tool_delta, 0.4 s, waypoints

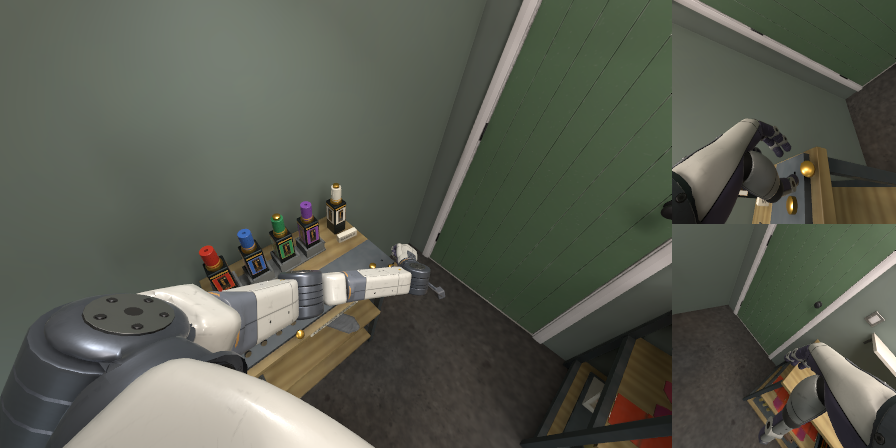R 587 373 -4, 0 100 0, 53 0 85, 96, tips 15 -12 123, 21 106 124, 4 106 125, -13 107 122, -28 104 102. L 220 702 528, -31 85 43, -49 24 -84, 34, tips 15 -22 124, 24 -72 125, 6 -71 125, -9 -40 66, -21 -40 59. Base. Head 32 44. Camera 765, 0 69 72, 100 0 0

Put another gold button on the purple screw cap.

R500500500 L510505545501493501501t500501501m501500500r500500499l499500499 B500500500
